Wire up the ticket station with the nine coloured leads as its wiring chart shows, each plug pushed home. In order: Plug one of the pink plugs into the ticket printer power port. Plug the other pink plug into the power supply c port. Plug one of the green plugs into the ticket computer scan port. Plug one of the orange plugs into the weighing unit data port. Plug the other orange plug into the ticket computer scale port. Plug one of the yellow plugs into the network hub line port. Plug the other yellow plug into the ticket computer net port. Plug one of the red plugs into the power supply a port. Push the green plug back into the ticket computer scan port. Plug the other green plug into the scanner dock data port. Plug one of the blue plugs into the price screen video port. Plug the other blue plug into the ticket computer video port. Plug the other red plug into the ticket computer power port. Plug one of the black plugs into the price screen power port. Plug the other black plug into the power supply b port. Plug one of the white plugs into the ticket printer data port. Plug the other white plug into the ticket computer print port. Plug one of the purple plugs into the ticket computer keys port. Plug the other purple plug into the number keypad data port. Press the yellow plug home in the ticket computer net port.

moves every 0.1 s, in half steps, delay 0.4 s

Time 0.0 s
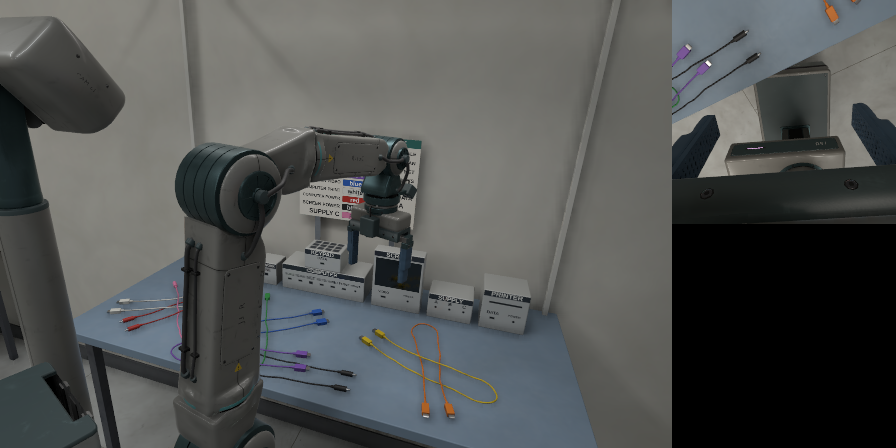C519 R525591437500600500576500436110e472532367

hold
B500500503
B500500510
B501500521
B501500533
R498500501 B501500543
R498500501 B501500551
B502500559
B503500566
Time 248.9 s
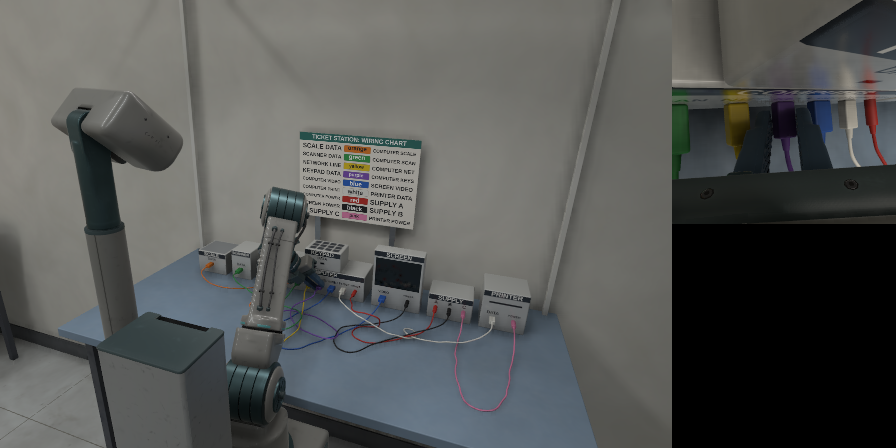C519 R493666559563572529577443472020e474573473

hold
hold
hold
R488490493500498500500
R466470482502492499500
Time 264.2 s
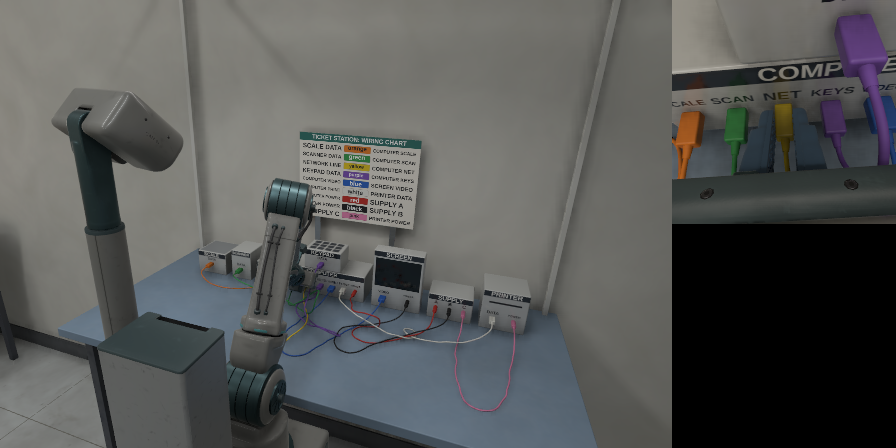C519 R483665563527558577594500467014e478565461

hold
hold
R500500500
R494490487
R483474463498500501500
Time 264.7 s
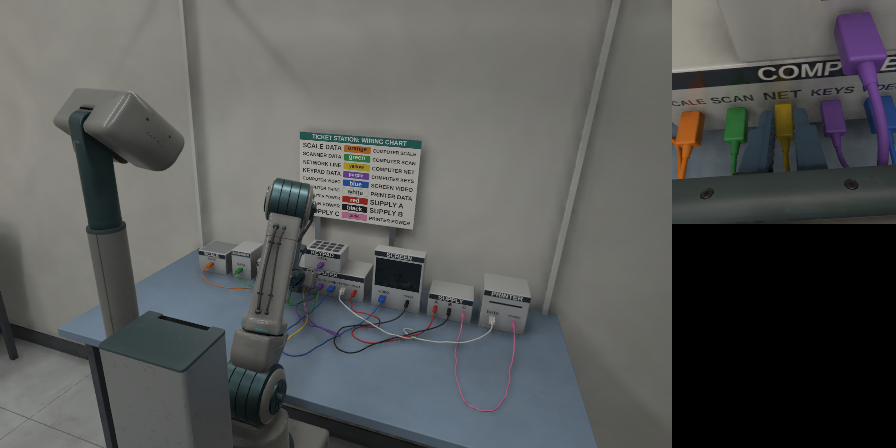C519 R483665563527557577595500467025e479565461

R464462435497498502500
R442458416492496503500
R424462407486492504500
R412468403482492505500
R407474403480490506536
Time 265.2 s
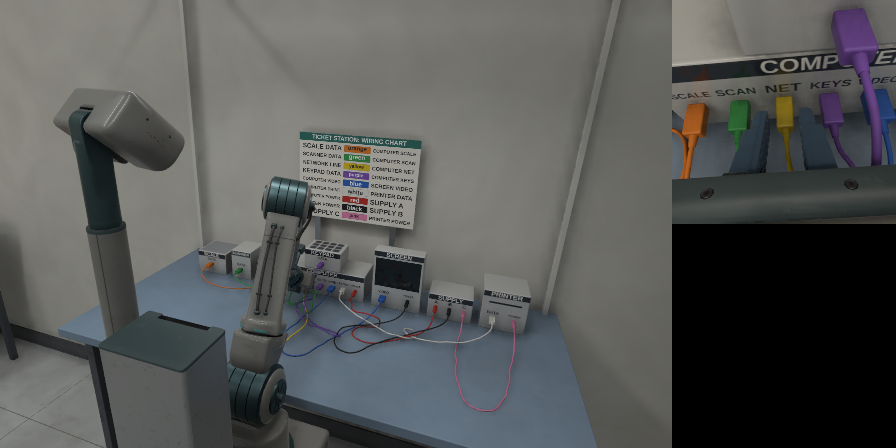C519 R482663559527558577595500467024e477562457

R405476407480490506500
R407476413480490506500
R408478419480490506500
R408478422479488504500
R402476421476488504500
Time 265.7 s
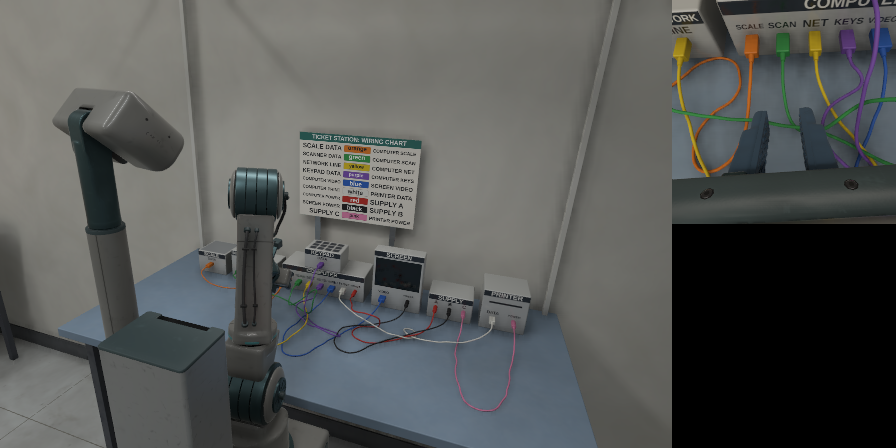C519 R462654535520567571596500473038e465552432

R395474421474488505500
R397474424474488505500
R405474433476488504500
R420478445479490504500
R435482457483492504500
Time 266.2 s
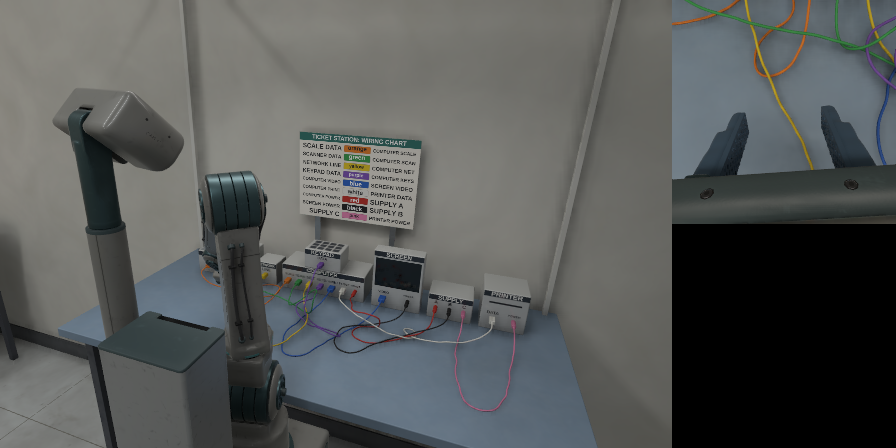C519 R438647513511580560598499482060e460551412

R455488468489494502500
R470492479
R486496490497498499500
R495498496
hold
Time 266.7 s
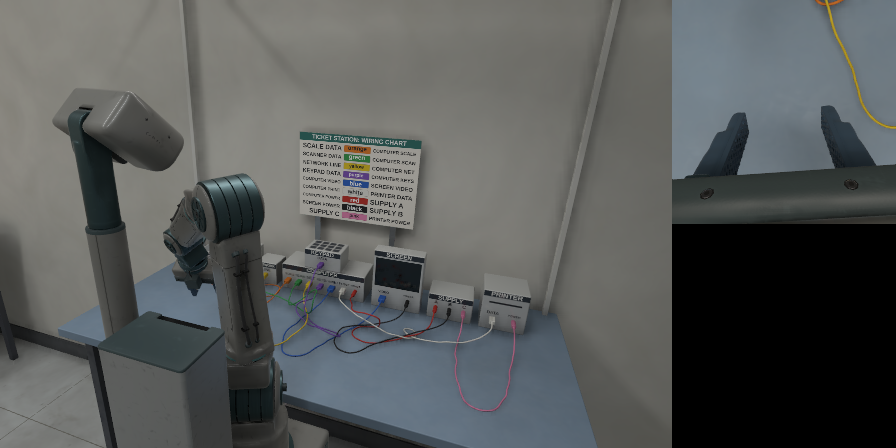C519 R416641497504589545600500491060e460551406

hold
R478500524500498500520
R452500551500494500500
R425502579500490500500
R411502590500488500500
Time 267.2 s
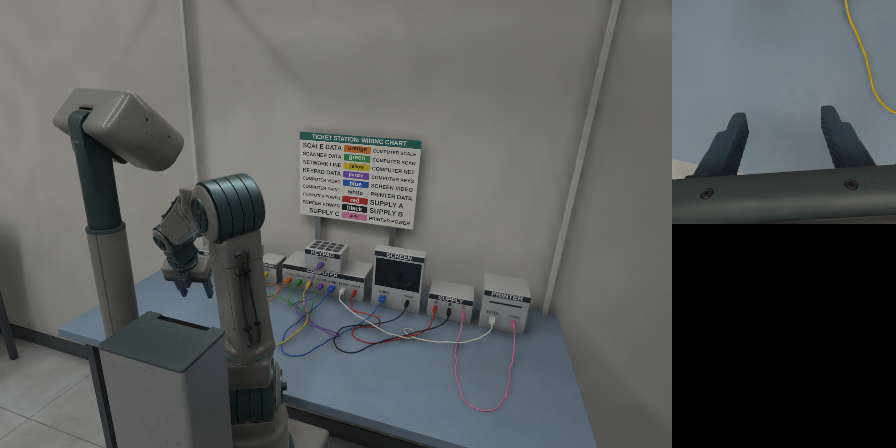C519 R412640494503591542600500493060e460551406

R404502597500488500500
R403502600501488502500e457536624
R402500598501488502500
R402498598503486501500
R402500601503486501500
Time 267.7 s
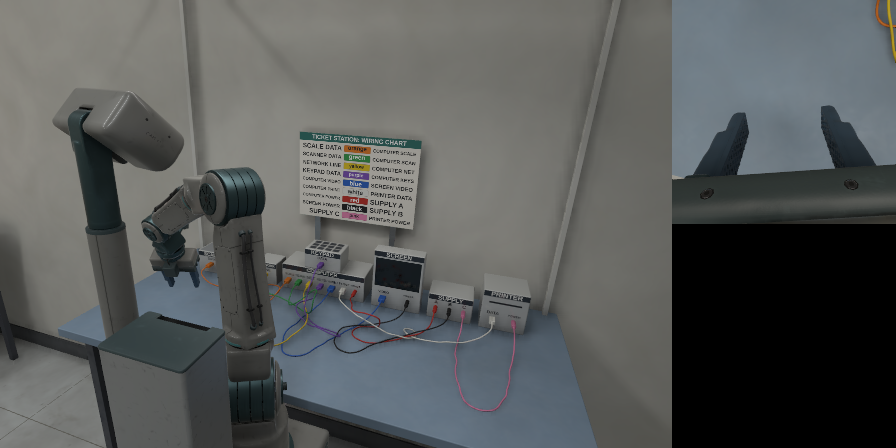C519 R396640510500591542600500500068e457552428

R403500600501486502500
R406500593501488502500
R413498586503488501500
R428498572503490501500
R440498559503492501500
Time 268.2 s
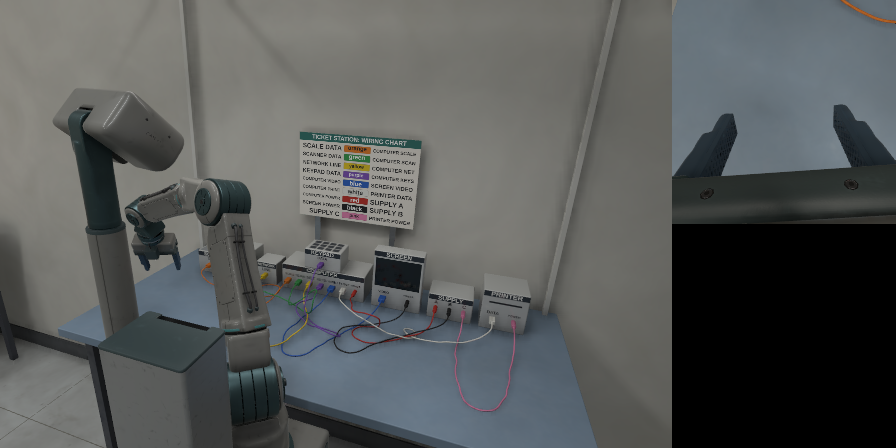C519 R371640536495591542599500511080e444565458

R458498542503494501500
R471498529
R486498514500498500500
hold
hold
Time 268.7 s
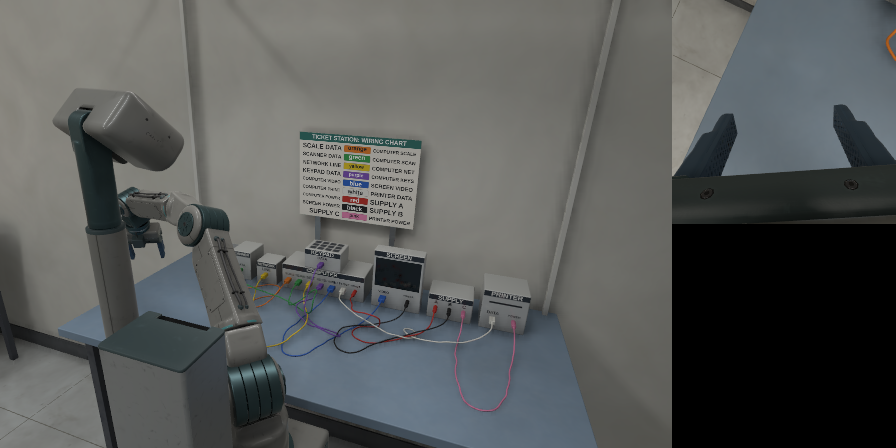C519 R352640555492591541598500519080e427585475

hold
hold
hold
hold
hold
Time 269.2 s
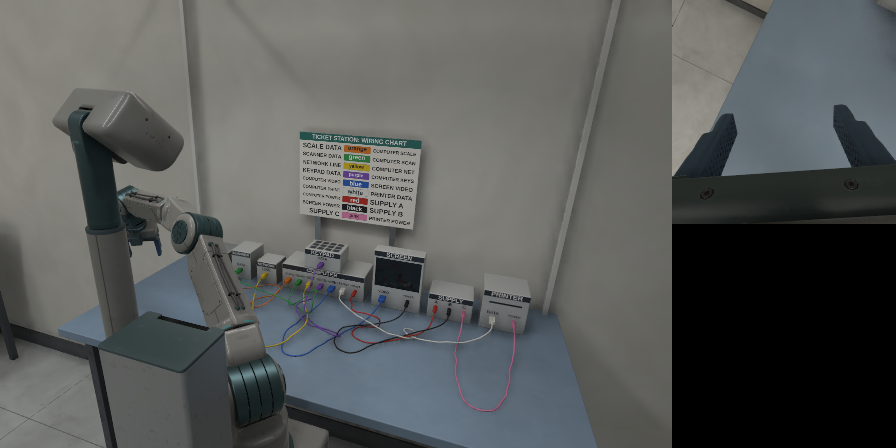C519 R349640558492591541598500520080e422591478

hold
hold
hold
hold
hold
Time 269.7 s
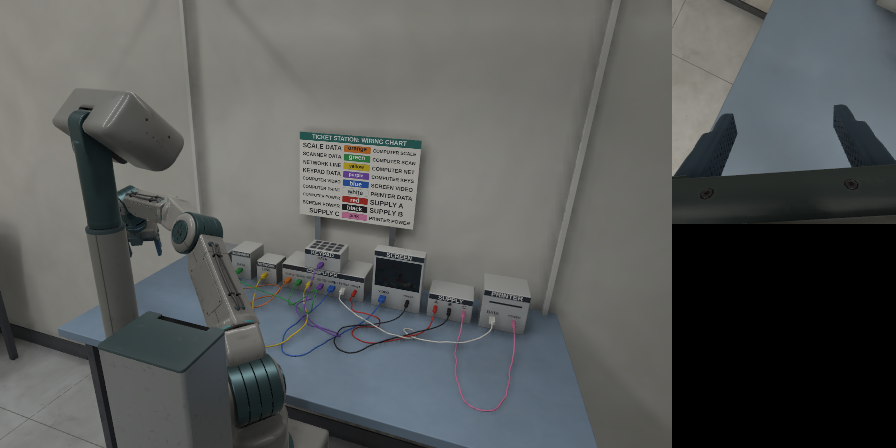C519 R349640558491591541598500520080e422591478

hold
hold
hold
hold
hold
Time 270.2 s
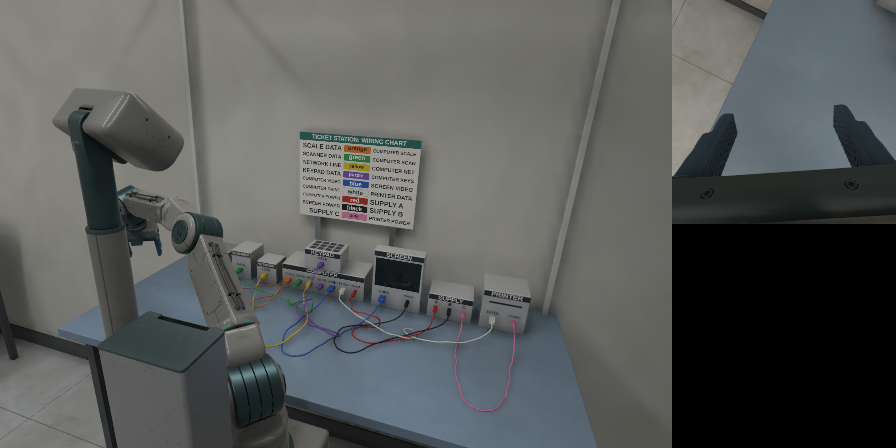C519 R349640558491591541598500520080e422591478

done
